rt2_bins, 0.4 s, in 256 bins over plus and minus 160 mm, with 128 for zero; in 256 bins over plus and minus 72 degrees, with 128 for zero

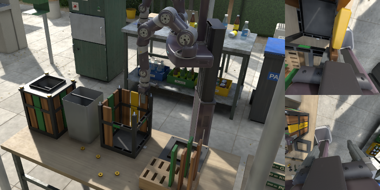R 301 -284 618, 0 0 -100, 0 -100 0, 94. L 294 90 301, -1 0 -100, -45 -89 0, 20. Base. Camera 348 1718 1323, -2 -86 -51, -100 1 2

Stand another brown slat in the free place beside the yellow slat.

0 128 128 128 128 128 128 0 128 128 128 128 128 128 154 128 128 128
